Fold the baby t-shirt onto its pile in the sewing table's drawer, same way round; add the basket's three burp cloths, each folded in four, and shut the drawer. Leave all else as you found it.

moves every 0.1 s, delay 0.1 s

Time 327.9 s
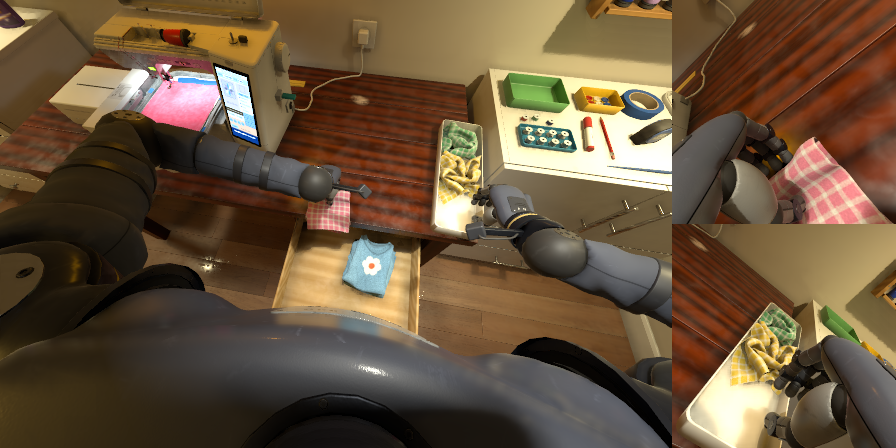C565 R588620317505596529517471594024t515527625i521566625m504566625r488567622l473569609e643557232 L501644342500600499482499402034t515480624i521430625m504430625r487430622l473428609e419573323

Lt501499501
hold
Lt500498501
Lt500498500
Lt501497500
L500499501t501497500
L500496502
L500493502t500498500
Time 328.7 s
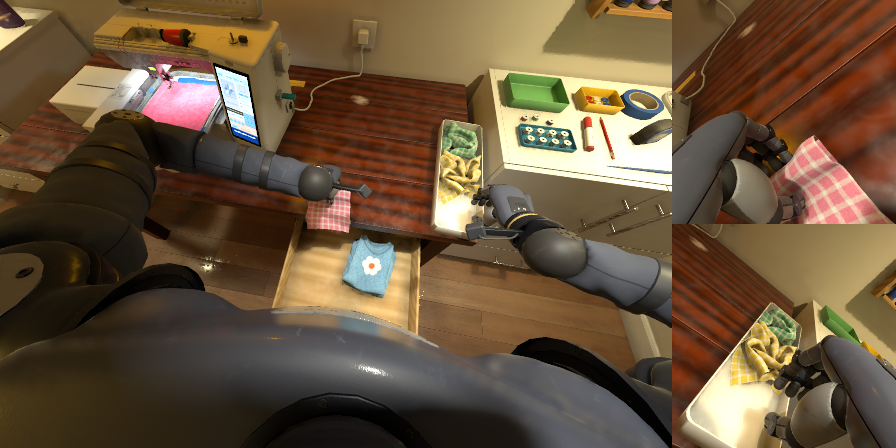C565 R588620317505596529517471594024t515527625i521566625m504566625r488567622l473569609e643557232 L501644342500600499482499402031t515476625i521431625m504430625r487430622l473428609e419572323

L501491502
L501489503
L501489503t500501500
L500492502
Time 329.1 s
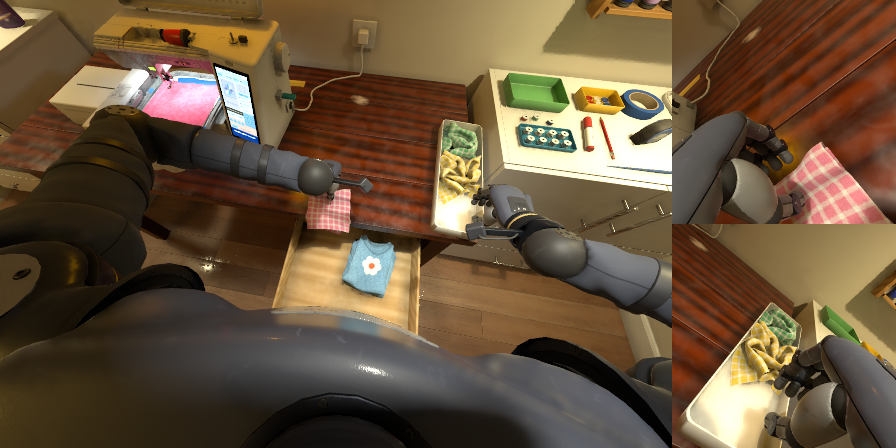C565 R588620317505596529517471594024t515527625i521566625m504566625r488567622l473569609e643557232 L501639344500600500482499402029t515475625i521431625m504430625r487430622l473428609e418571323

L500494501
hold
hold
hold
